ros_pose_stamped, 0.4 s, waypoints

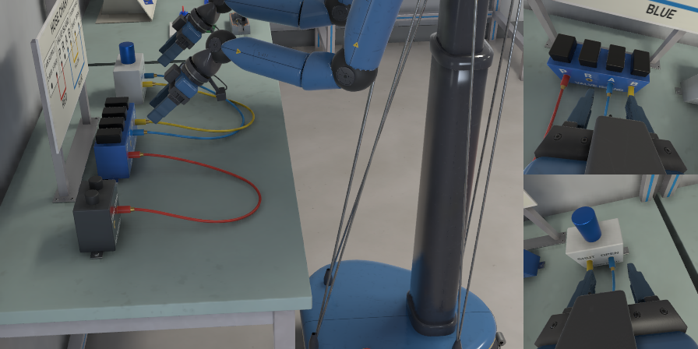R 588 -327 102, 74 0 -68, 1 -100 0, 59. L 590 4 102, 73 -1 -68, -1 -100 0, 59. Base. Camera 404 1661 914, -3 -86 -52, -100 5 -2
right_pose: {position: {x: 0.5880, y: -0.3265, z: 0.1020}, orientation: {x: -0.916, y: -0.002, z: -0.401, w: 0.001}}
right_gripper: {position: 0.0593}
left_pose: {position: {x: 0.5904, y: 0.0042, z: 0.1018}, orientation: {x: 0.916, y: -0.003, z: 0.400, w: 0.002}}
left_gripper: {position: 0.0588}
base: {forward: 0.0000, left: 0.0000, turn_left: 0.000}

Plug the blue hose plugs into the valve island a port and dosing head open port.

right_pose: {position: {x: 0.5573, y: -0.3267, z: 0.1389}, orientation: {x: -0.916, y: -0.003, z: -0.402, w: 0.001}}
left_pose: {position: {x: 0.5600, y: 0.0046, z: 0.1386}, orientation: {x: 0.916, y: -0.002, z: 0.400, w: 0.002}}
base: {forward: -0.0002, left: 0.0001, turn_left: 0.000}
